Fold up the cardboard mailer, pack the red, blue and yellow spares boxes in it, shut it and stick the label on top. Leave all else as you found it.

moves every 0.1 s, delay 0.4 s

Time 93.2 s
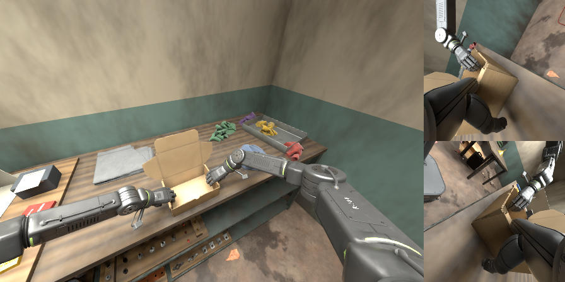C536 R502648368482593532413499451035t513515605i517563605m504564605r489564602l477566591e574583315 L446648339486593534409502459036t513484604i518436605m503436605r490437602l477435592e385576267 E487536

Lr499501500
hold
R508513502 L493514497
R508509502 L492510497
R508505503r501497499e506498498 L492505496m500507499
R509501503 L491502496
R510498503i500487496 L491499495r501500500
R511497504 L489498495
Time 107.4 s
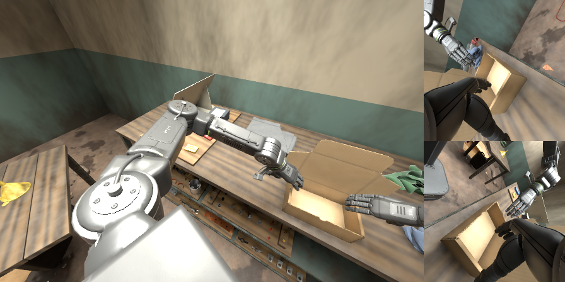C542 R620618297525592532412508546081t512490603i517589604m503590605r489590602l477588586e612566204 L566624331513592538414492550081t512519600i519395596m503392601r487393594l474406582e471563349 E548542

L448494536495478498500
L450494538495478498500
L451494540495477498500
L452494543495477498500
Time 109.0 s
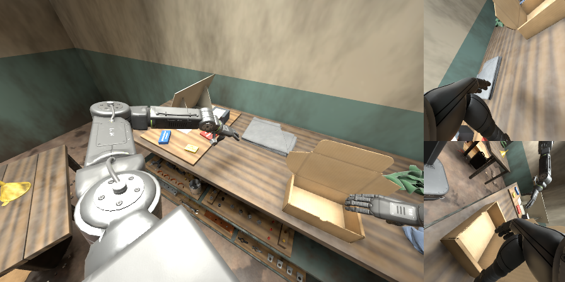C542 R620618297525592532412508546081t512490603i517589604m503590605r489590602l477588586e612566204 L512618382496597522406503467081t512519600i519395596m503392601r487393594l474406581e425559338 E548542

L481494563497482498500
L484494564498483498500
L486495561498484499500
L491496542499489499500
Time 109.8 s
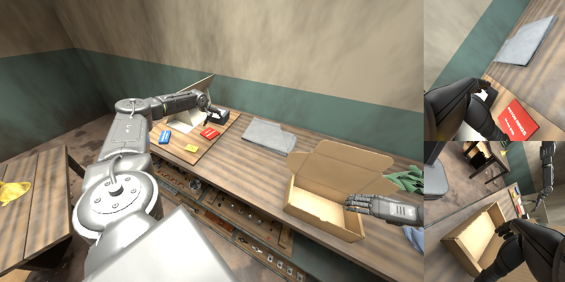C542 R620619297525592532412508546081t512490603i517589604m503590605r489590602l477588586e612566204 L497616424493599509428502431081t512519600i519395596m503392601r487393594l474406581e438559344 E548542

hold
hold
hold
L501498497
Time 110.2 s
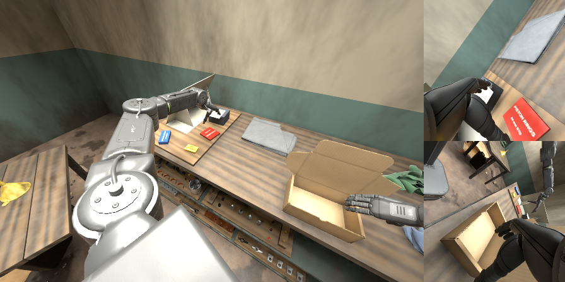C542 R620618297525592532412508546081t512490603i517589604m503590605r489590602l477588586e612566204 L496615428493599509430502429081t512519600i519395596m503392601r487393594l474406581e442560346 E548542

L501498497
hold
hold
hold
L499517497500499500500
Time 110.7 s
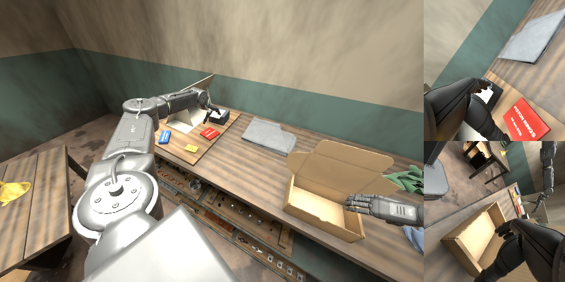C542 R620619297525592532412508546081t512490603i517589604m503590605r489590602l477588586e612566204 L496615428493599509430502429081t512519600i519395596m503392601r487393594l474406581e442560346 E548542

L497535496
L495550496500498500500
L495553496501498500500
L495548497
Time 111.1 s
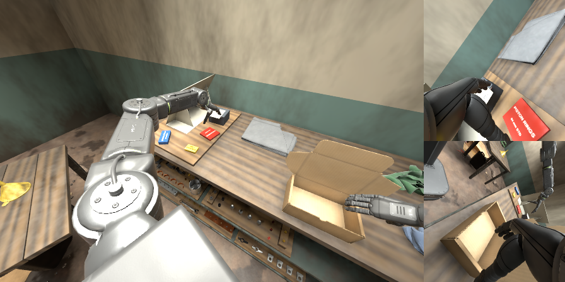C542 R620619297525592532412508546081t512490603i517589604m503590605r489590602l477588586e612566204 L496615427493599510430502429081t512519600i519395596m503392601r487393594l474406581e442560346 E548542

L497541497
L498533499
L499528499e516514501
L499518499
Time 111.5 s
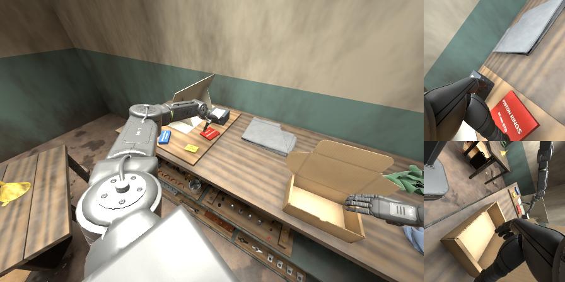C542 R620619297525592532412508546081t512490603i517589604m503590605r489590602l477588586e612566204 L495632427493599509432502427081t512519600i519395596m503392601r487393594l474406581e444565346 E548542

hold
hold
hold
hold
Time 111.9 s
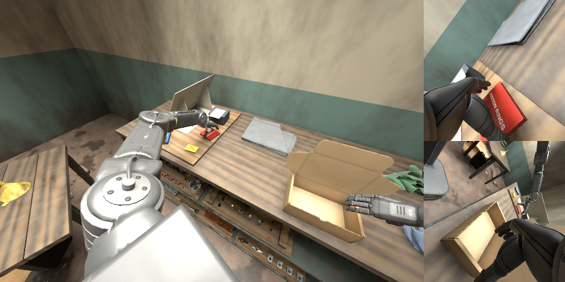C542 R620619297525592532412508546081t512490603i517589604m503590605r489590602l477588586e612566204 L494644427493599509432502427081t512519600i519395596m503392601r487393594l474406581e448571346 E548542

hold
L500499499t500497501m500504501r501503502
Lt501488505m500514505r502513506
Lt503484505m500514505r501513506
Lt503480505m499514504r500513505
Lt502477503m499514503r500514504
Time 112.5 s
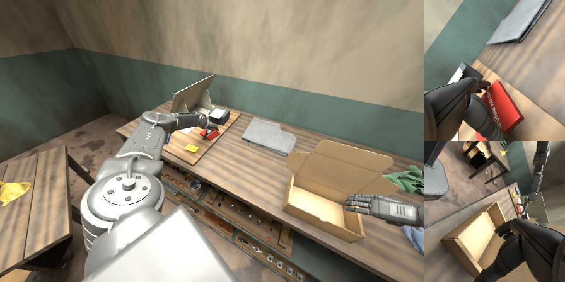C542 R620619297525592532412508546081t512490603i517589604m503590605r489590602l477588586e612566204 L494645427493599510432502427081t512519600i519395596m503392601r487393594l474406581e449572346 E548542

Lt498476502m499514503r499514504
Lm500514502r500514503
Lt496478502r500514503
Lr501513503
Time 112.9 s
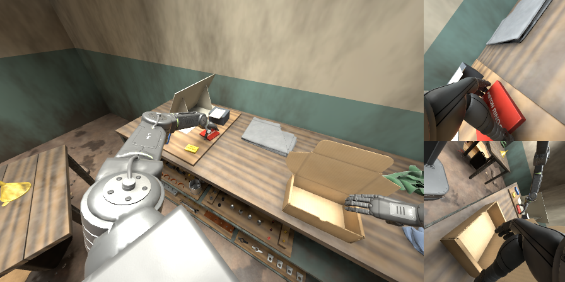C542 R620619297525592532412508546081t512490603i517589604m503590605r489590602l477588586e612566204 L494645427492599510432502427081t513509603i519395596m503404605r489405600l474406581e449572346 E548542

hold
Lm502512502
hold
hold
L500489498
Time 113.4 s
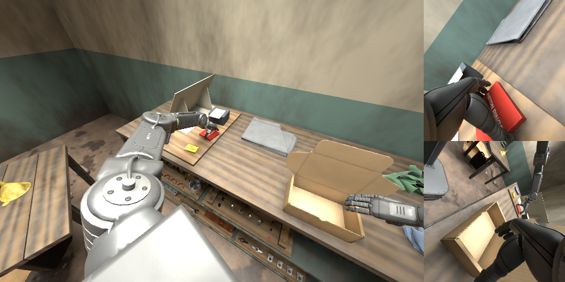C542 R620619297525592532412508546081t512490603i517589604m503590605r489590602l477588586e612566204 L494645427492599510432502427081t513509603i519395596m501407606r486408601l474406581e449572346 E548542

L500478498
L500466498
L500457497
L501452496
L502450496
L502449497
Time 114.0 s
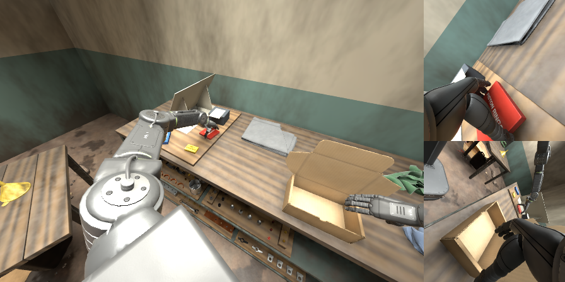C542 R620619297525592532412508546081t512490603i517589604m503590605r489590602l477588586e612566203 L494641426492599510432502427081t514508603i519395596m501407606r486408601l474406581e448570346 E548542

L501451497
L501465497
L500480497
hold
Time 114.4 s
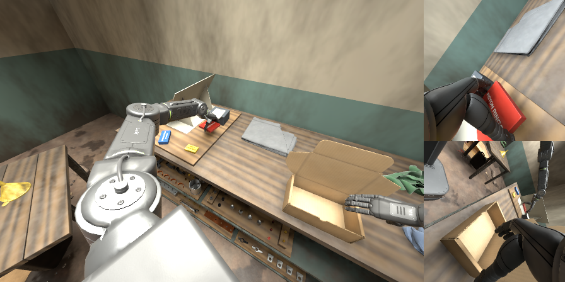C542 R620619297525592532412508546081t512490603i517589604m503590605r489590602l477588586e612566204 L495624426493599510432502427081t514508603i519395596m501407606r486408601l474406581e441562345 E548542

hold
hold
hold
L508499477500505500500
